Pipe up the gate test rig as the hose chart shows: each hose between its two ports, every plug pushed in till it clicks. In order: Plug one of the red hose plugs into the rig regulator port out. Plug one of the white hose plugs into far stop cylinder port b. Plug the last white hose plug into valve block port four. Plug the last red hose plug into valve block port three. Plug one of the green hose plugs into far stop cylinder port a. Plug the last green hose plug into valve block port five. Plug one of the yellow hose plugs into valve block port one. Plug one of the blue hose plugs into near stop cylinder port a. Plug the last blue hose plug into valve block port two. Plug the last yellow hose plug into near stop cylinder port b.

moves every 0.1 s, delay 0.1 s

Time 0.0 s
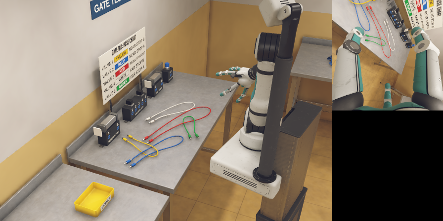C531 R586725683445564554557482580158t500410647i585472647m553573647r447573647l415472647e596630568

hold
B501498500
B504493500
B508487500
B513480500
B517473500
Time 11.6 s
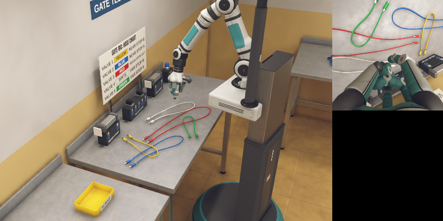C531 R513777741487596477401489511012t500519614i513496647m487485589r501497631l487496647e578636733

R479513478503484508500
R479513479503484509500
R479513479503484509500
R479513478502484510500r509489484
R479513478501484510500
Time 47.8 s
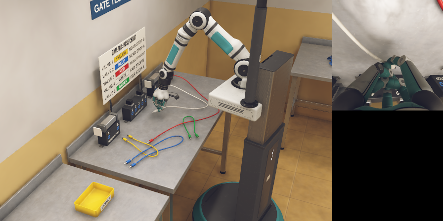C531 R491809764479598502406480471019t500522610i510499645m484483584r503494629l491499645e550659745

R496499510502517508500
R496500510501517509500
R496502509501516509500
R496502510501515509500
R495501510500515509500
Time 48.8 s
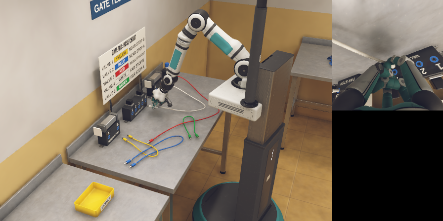C531 R483810775456587523416451525019t500522611i510499645m484483584r504493629l491499645e548662747

R493500507496506507500
R490500508498503504500
R492499506
R498499503
hold
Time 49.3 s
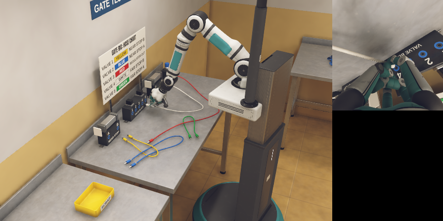C531 R479811778450584522423445534019t500522610i510499645m484483584r503494629l491499645e547664749

hold
R498498502499500499500
R496496503499501498500
R495497503
R495498503
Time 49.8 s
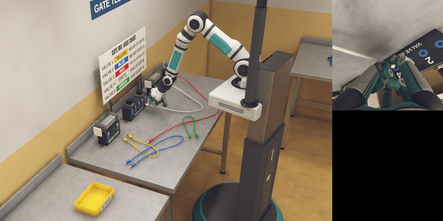C531 R478810779452585522423447535019t500522610i510499645m484483584r504493629l491499645e547664749

R497499503
R497499503
R495499503
R494498503
R493497503500500502500
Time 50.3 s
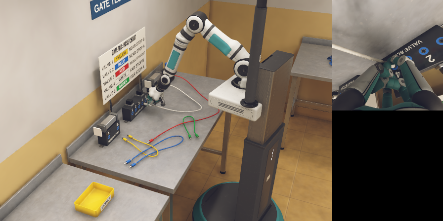C531 R475810781452585522423447535019t500522611i510497645m484483584r504493628l491497645e546665749

R493496504501500503500
R492496505502500504500
R491495505503500506500
R490495505503500507500i485507490l515507490
R489495505502500506500i485509490l515509490
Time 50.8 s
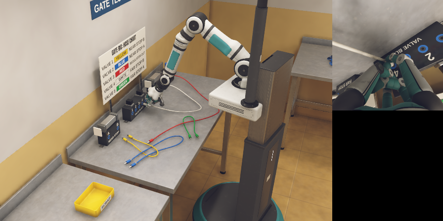C531 R473810781449583523425444534019t500523610i510491646m484483584r504493629l491492645e546666749

R489496505501500504500
R487495507i485508490l515508490
R486495507r509490483
R484495508
R483495508
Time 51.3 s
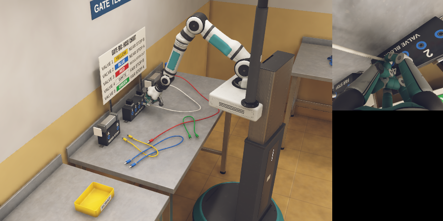C531 R471809782446581524427441533019t500523610i510487646m484483584r504494629l491487645e546667750

R482495508
R483496508
hold
hold
hold
R494500503
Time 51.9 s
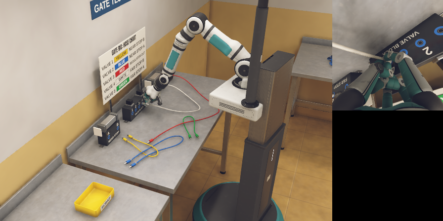C531 R470808783446581524426441533020t500522610i510485645m484483583r504493628l491485645e545667750

R501502500
R507505498
R510505496
R508502497
Ri485502491l515501491
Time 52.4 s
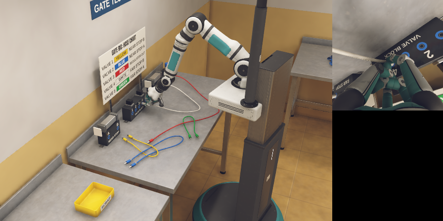C531 R472810782444579525428439533020t500523610i510496645m484483583r504493628l491497645e545667750

R504499499i485499491l515499491
hold
Ri503499499r509489483l498498498
Ri509497500l491497500
Ri509497500l491497500
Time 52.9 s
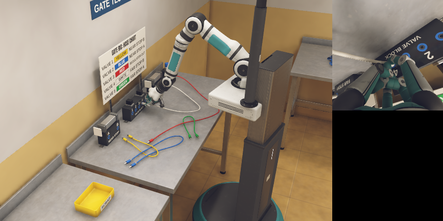C531 R473810782444579525428439533020t500523610i512498644m484483583r504493628l490498644e545667750

Rl490497501
Ri499500502l499499502
Ri496500502l503500502
Ri495501501l506501501
Rl504501501
